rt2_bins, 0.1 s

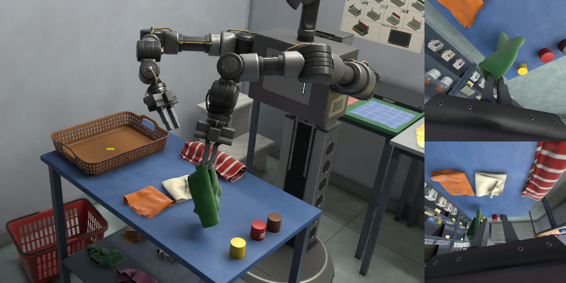R 550 -173 207, 4 67 -74, -99 -9 -13, 28. L 689 122 238, 35 9 -93, -56 82 -13, 8. Base. Camera 1591 918 947, -67 -58 -47, -68 73 7

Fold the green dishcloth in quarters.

0 127 129 127 133 129 126 189 122 126 135 126 130 126 255 128 128 128
